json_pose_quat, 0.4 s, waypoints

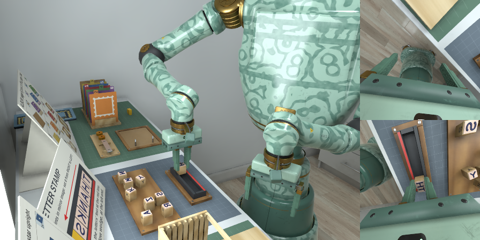R 343 -236 833, -1 1 -100, 87 -50 -1, 23. L 345 42 819, 0 0 -100, 0 -100 0, 110. Base. Camera 1010 177 1315, -78 -49 -39, -54 84 2
{"right": {"position": [0.343, -0.236, 0.833], "rotation": [0.006, -0.866, -0.500, 0.003], "gripper": 0.023}, "left": {"position": [0.345, 0.042, 0.819], "rotation": [0.000, -1.000, 0.000, 0.001], "gripper": 0.110}, "base": [0.000, 0.000, 0.000]}

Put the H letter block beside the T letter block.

{"right": {"position": [0.343, -0.236, 0.823], "rotation": [0.009, -0.866, -0.500, -0.001], "gripper": 0.033}}
